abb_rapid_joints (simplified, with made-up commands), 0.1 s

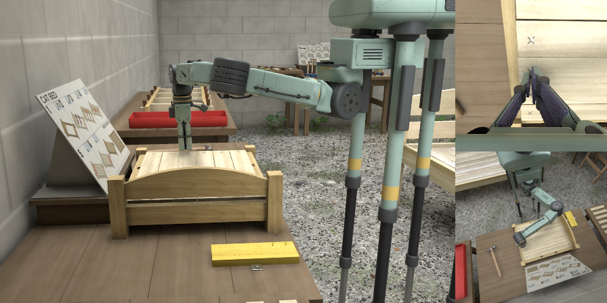R joints -27 103 92 101 -104 -88 -74, 681 -204 116, -3 2 -100, 0 100 2, 2. Torso joints 598. Base. Camera 645 1261 489, -7 -96 -26, -100 8 -1
MoveAbsJ [-26.6,103.2,91.8,100.7,-104.4,-87.5,-73.5], v10, fine, tool0;
g_MoveTo 1.9;
Set_torso [598.2];
Set_base [0.0,0.0,0.0];

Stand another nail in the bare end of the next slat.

MoveAbsJ [-26.6,102.2,93.4,100.9,-103.0,-86.9,-73.6], v80, fine, tool0;
g_MoveTo 0.0;
Set_torso [597.2];
